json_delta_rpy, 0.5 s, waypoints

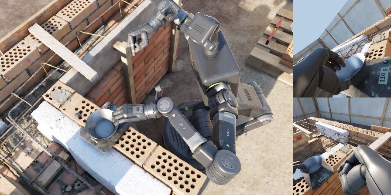R 417 -17 262, 29 63 -72, 94 -33 9, 0, tips 21 44 80, 17 48 125, 6 43 75, -10 40 66, -22 39 59. L 520 208 111, 55 -7 -83, -82 12 -56, 34, tips 15 -22 124, 21 -71 125, 4 -71 125, -12 -71 121, -28 -74 109. Camera 476 746 1111, -7 -53 -85, -99 17 -2

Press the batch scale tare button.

{"right": {"position": {"x": 40.7, "y": 23.3, "z": -52.9}, "rotation": {"roll": -9.4, "pitch": -11.6, "yaw": 15.1}, "thumb": {"thumb_x": -0.1, "thumb_y": -0.1, "thumb_z": -0.1}, "index": {"index_x": -0.2, "index_y": -0.2, "index_z": 0.1}, "middle": {"middle_x": 0.3, "middle_y": 0.4, "middle_z": 0.1}, "ring": {"ring_x": 0.0, "ring_y": 0.0, "ring_z": -0.1}, "little": {"little_x": 0.0, "little_y": 0.0, "little_z": -0.1}}, "left": {"position": {"x": -48.5, "y": 95.7, "z": 37.7}, "rotation": {"roll": 0.0, "pitch": 0.1, "yaw": 0.0}, "index": {"index_x": 0.1, "index_y": -0.4, "index_z": 0.4}, "middle": {"middle_x": 0.0, "middle_y": -0.1, "middle_z": 0.0}, "ring": {"ring_x": 0.0, "ring_y": -0.1, "ring_z": 0.0}, "little": {"little_x": -0.1, "little_y": 0.1, "little_z": 0.0}}}
